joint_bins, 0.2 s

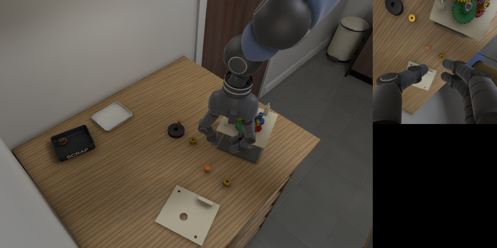R joints 136 19 -117 123 -59 30 -18, 581 7 191, 1 -1 -100, -86 -51 0, 27, tips 0 -25 177, 15 24 178, -15 24 178. Torso joints 592. Base. Camera 386 428 754, 41 -53 -74, -77 -63 3

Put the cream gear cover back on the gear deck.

124 114 127 127 138 122 71 46 128 128 128 128 128 128 128 128 128 128 128 128 128
